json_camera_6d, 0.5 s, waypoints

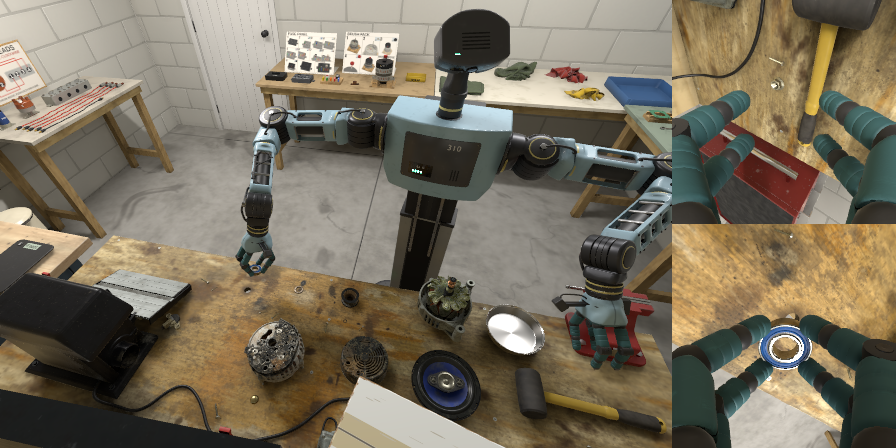R -246 132 986, -18 83 53, -83 17 -53, 19, tips 19 -16 130, 19 19 130, -19 19 130, -19 -17 131. L 548 273 681, 6 98 21, 13 -21 97, 47, tips 19 32 131, 19 -31 131, -19 -31 131, -19 31 131. Base. Camera 885, -3 -72 -69
{"right": {"position": [-0.246, 0.132, 0.986], "rotation": [0.530, 0.536, -0.657, -0.830, 0.166, -0.533], "gripper": 0.019, "thumb": [0.019, -0.016, 0.130], "index": [0.019, 0.019, 0.130], "middle": [-0.019, 0.019, 0.130], "ring": [-0.019, -0.017, 0.131]}, "left": {"position": [0.548, 0.273, 0.681], "rotation": [-0.989, 0.029, 0.144, 0.135, -0.212, 0.968], "gripper": 0.047, "thumb": [0.019, 0.032, 0.131], "index": [0.019, -0.031, 0.131], "middle": [-0.019, -0.031, 0.131], "ring": [-0.019, 0.031, 0.131]}, "base": [0.000, 0.000, 0.000]}

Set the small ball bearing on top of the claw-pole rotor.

{"right": {"position": [-0.046, 0.137, 0.898], "rotation": [0.702, 0.345, -0.623, -0.703, 0.190, -0.686], "gripper": 0.004, "thumb": [0.019, -0.009, 0.127], "index": [0.019, 0.005, 0.125], "middle": [-0.019, 0.005, 0.125], "ring": [-0.019, -0.002, 0.125]}, "left": {"position": [0.549, 0.273, 0.681], "rotation": [-0.989, 0.028, 0.143, 0.134, -0.211, 0.968], "gripper": 0.047, "thumb": [0.019, 0.032, 0.131], "index": [0.019, -0.031, 0.131], "middle": [-0.019, -0.032, 0.131], "ring": [-0.019, 0.031, 0.131]}, "base": [0.000, 0.000, 0.000]}
